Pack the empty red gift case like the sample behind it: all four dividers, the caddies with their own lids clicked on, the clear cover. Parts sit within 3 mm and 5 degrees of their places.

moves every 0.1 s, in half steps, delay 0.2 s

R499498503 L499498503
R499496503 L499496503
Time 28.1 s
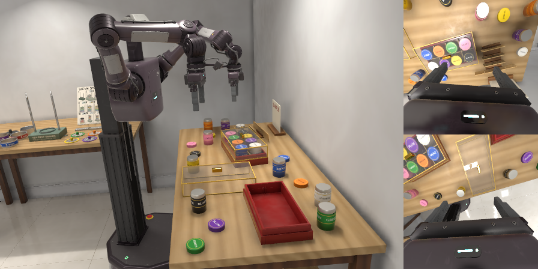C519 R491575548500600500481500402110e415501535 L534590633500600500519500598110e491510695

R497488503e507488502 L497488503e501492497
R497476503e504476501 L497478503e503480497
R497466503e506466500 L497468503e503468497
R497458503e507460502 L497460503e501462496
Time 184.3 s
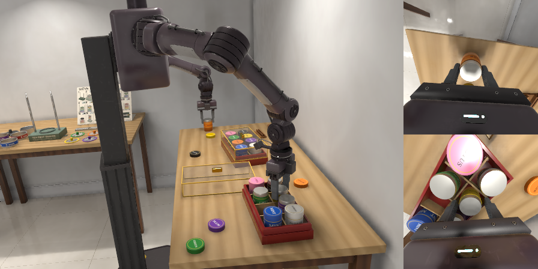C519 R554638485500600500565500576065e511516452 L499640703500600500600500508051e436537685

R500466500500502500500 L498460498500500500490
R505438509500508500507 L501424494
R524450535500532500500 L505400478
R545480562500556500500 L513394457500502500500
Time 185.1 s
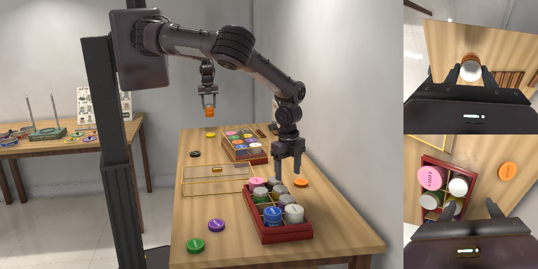C519 R564629499500600500591500541072e516516458 L504614691500600500600500505051e432527688

R555508575500568498500 L539490382498506500500e567500492
R552514571500566500500 L541496382500506500500e580496488
R536534551500548500500 L543498382500508500500e591492481
R521548529500528498500 L545496383500508500500e598486474
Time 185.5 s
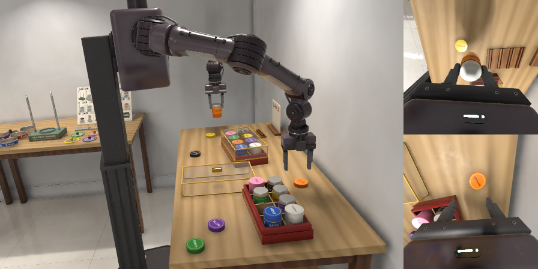C519 R577631516500600500599500490072e526522474 L513610666500600500600500500051e443525688

R507532509 L543496380500508500500e603480464
R500508500 L541496380500508500500e606470455
L539498380498506500500e608462443
L541498384500506500500e601466434
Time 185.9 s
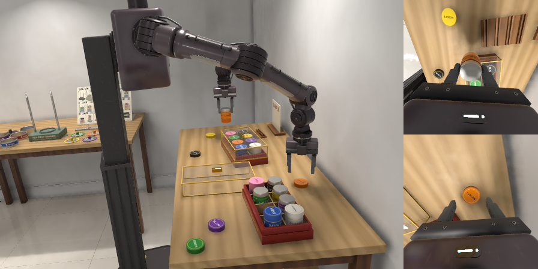C519 R582639523500600500596500471072e529529487 L523610640500600500600500494051e463522683

L542498386500508500500e592488423
L543498384500508500500e583490416
L543498382498508498500e576490409
L543498384500508498500e567500401
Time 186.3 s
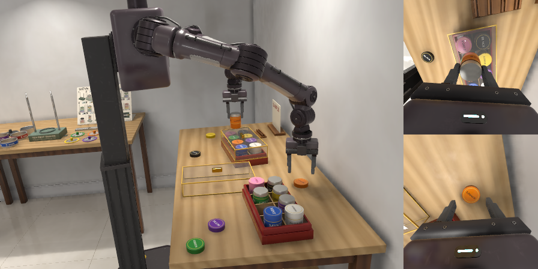C519 R582639522500600500596500472072e529529487 L533610615499600500599501489051e485515668

L541502384500506500500e557510394
L538508388498506500500
L531516409498506500500
L520522436500504498500
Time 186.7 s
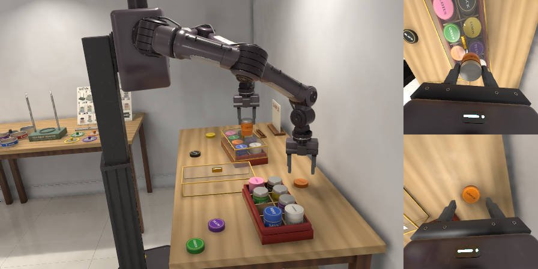C519 R582639522500600500596500472072e529529487 L543611589499600500599501484051e500515647

L510516469500502498500
hold
hold
hold
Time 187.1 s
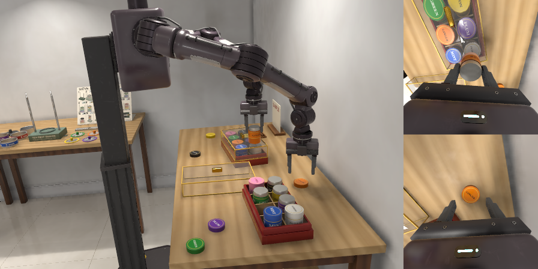C519 R582639522500600500596500472072e529529487 L548615577500600500598500481051e505518631

hold
hold
R496498500 L496498501
L496498503
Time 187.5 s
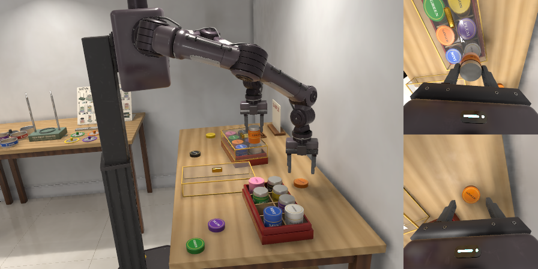C519 R582639522500600500596500472072e529529487 L547615577500600500598500481051e505519631

hold
L496498503
hold
hold
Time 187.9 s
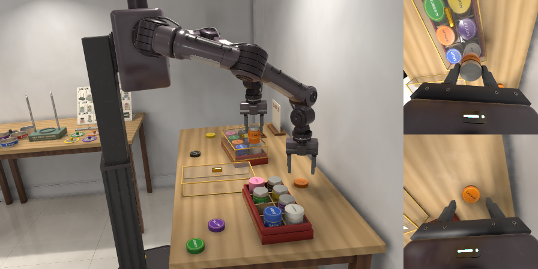C519 R582639522500600500596500472072e529529487 L547615577500600500598500481051e505519632

R498524502500504500500
R500550504
R498556504500502500500
R498546502
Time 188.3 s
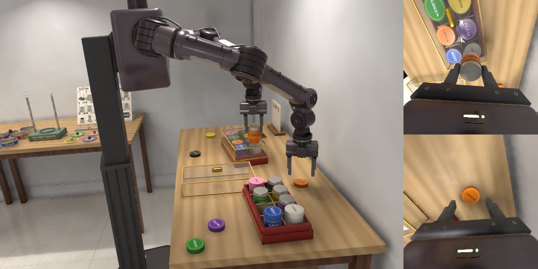C519 R582643522500600500595500470072e529531488 L547615577500600500598500481051e505519632

R498526500
hold
hold
R496496501500502500460
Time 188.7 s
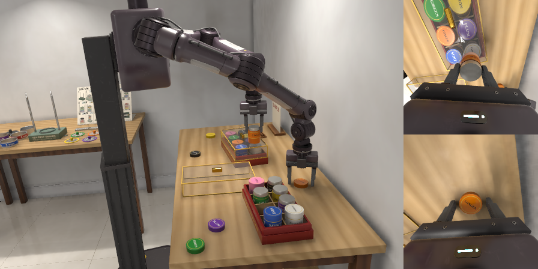C519 R582652523500600500595500470072e528537495 L547615577500600500598500481051e505519632

R496496501500502500460
R496496501500500500460
hold
R496496501500500498460
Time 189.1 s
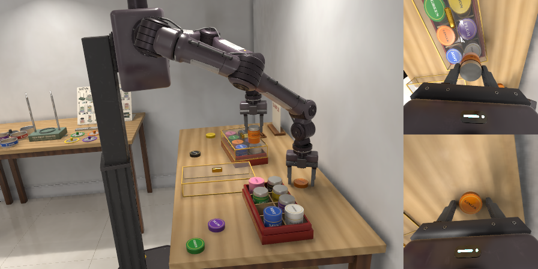C519 R582651523500600500595500469070e528537495 L547615577500600500598500481051e505519632

R496496501500500498490
R494492499500500500490
R492470503500498500490
R489444511
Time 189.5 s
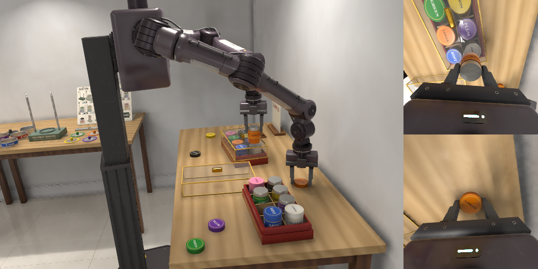C519 R582651523500600500595500469053e528537494 L547615577500600500598500481051e505519632

R477424523500494500500
R465414536500490502500
R459412541500488502500
R460418543500490500500
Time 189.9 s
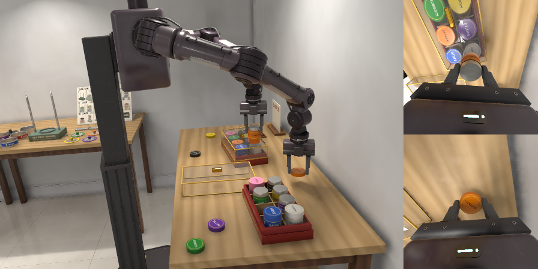C519 R579638526501600501596499473053e528531487 L547615577500600500598500481051e505519632

R465432536498492500500e506468497
R474450527498492502500e507474507
R484474516
hold
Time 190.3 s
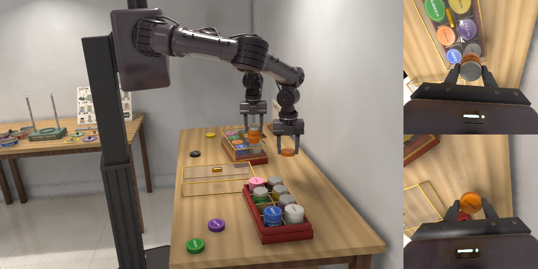C519 R572622534501600500598499480053e529523481 L547615577500600500598500481051e505519632

hold
R498498500
B500499499
B500495493
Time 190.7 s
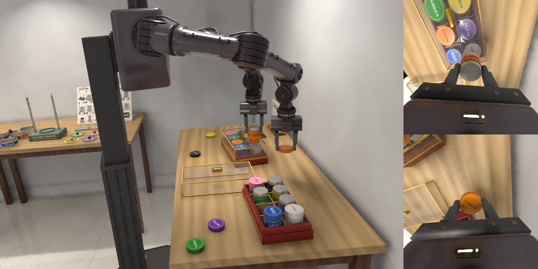C519 R571620535500600500598500481053e529521482 L547615577500600500598500481051e505518632

B499488480
B498479465
B497470452
B496463442
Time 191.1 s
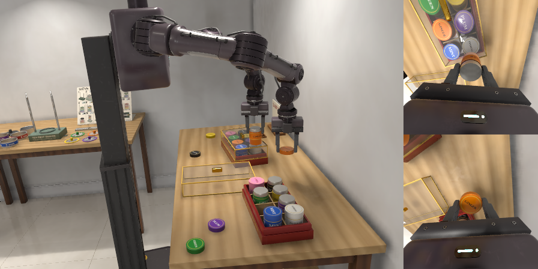C519 R570620528500600499597500477053e528521477 L548615571500600499597500477051e507518627

B495458435
R496498498502500498500 B494456430
B494455429
B494456430
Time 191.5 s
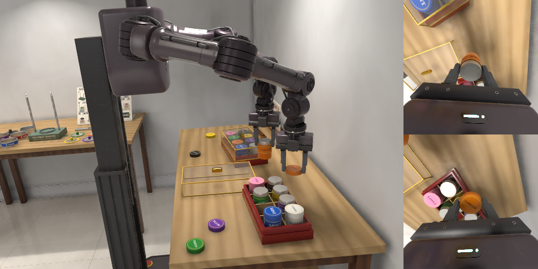C519 R564621484500600500591500460053e514521445 L551615530500600500591500459051e520518597

B495459434
B496464441
B497470452
B497477464
